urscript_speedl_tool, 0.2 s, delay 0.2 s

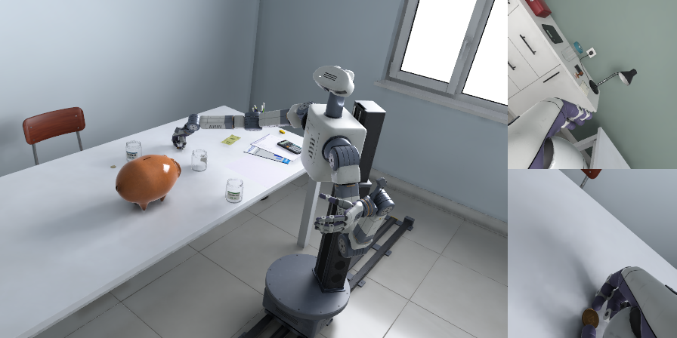R -318 1123 2191, 0 100 0, -75 0 66, 10, tips 18 29 107, 18 63 108, 6 44 70, -10 40 63, -21 39 56. L 291 750 1133, -98 -3 19, 19 -19 96, 96, tips 15 12 123, 21 -106 124, 4 -106 125, -13 -107 122, -28 -104 102. Base. Camera 1119, 5 48 87, 100 -10 0

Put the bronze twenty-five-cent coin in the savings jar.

speedl(in_tool([0.001, -0.002, -0.029, 0.00, 0.00, 0.00]), a=5) # right
rq_move(255) # right
set_thumb([0.000, 0.000, 0.000]) # right
set_index([0.000, 0.000, 0.000]) # right
set_middle([0.000, 0.000, -0.006]) # right
set_ring([0.000, 0.000, -0.006]) # right
set_little([-0.002, -0.001, -0.007]) # right
speedl(in_tool([0.000, 0.000, 0.000, 0.00, 0.00, 0.00]), a=5) # left
rq_move(0) # left
set_thumb([0.000, 0.000, 0.000]) # left
set_index([0.000, 0.000, 0.000]) # left
set_middle([0.000, 0.000, 0.000]) # left
set_ring([0.000, 0.000, 0.000]) # left
set_little([0.000, 0.000, 0.000]) # left
set_base([0.000, 0.000, 0.00])
